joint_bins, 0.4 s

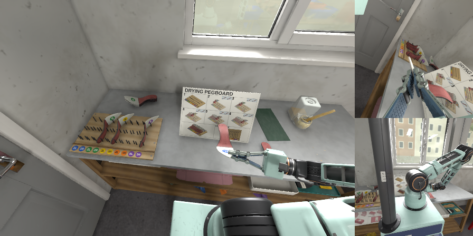R joints 85 59 30 119 28 67 -26, 315 -66 187, 27 94 -23, 64 0 76, 3. Torso joints 409. Base. Head 6 49. Camera -2 142 763, 66 7 -75, 10 -99 0

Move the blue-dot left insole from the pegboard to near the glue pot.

128 128 128 128 128 128 128 0 128 128 73 128 128 128
